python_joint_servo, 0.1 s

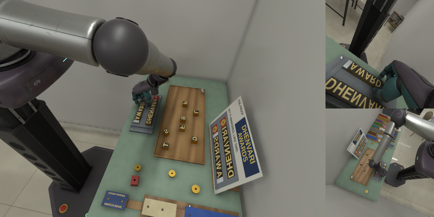R joints 4 94 53 86 -51 65 -121, 332 234 37, 1 1 -100, -100 -4 -1, 13, tips 15 26 124, 15 64 125, 6 45 65, -10 41 58, -22 41 53. Torso joints 865. Base. Camera 546 -294 610, -14 67 -73, 98 22 1
arm.servo_j([0.078, 1.637, 0.923, 1.495, -0.889, 1.138, -2.113])
arm.gripper.move(0.013)
arm.move_thumb(0.015, 0.026, 0.124)
arm.move_index(0.015, 0.064, 0.125)
arm.move_middle(0.006, 0.045, 0.065)
arm.move_ring(-0.010, 0.041, 0.058)
arm.move_little(-0.022, 0.041, 0.053)
torso.move(0.865)
base.move(0.000, 0.000, 0.000)

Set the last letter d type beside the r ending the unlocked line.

arm.servo_j([0.082, 1.623, 0.928, 1.507, -0.884, 1.142, -2.108])
arm.gripper.move(0.016)
arm.move_thumb(0.015, 0.024, 0.124)
arm.move_index(0.015, 0.067, 0.125)
arm.move_little(-0.021, 0.040, 0.053)
